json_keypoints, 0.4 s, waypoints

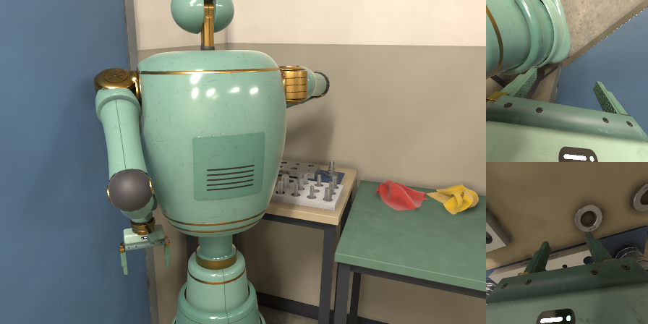R 464 -286 905, -1 0 -100, 72 70 -1, 68. L 33 205 775, 0 0 -100, 0 100 0, 110. Base. Camera -1053 256 1448, 90 -29 -31, -31 -95 0
{"right": {"points": [465.3, -285.0, 1025.1, 432.5, -316.4, 905.6, 495.8, -254.7, 904.7]}, "left": {"points": [34.0, 205.3, 894.5, 33.6, 270.3, 774.6, 33.4, 140.3, 774.5]}, "base": [0.0, 0.0, 0.000]}

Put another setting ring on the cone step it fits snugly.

{"right": {"points": [486.9, -235.6, 1004.9, 454.9, -266.7, 885.0, 518.1, -204.9, 884.7]}, "left": {"points": [33.9, 205.5, 894.5, 33.5, 270.4, 774.5, 33.3, 140.4, 774.6]}}
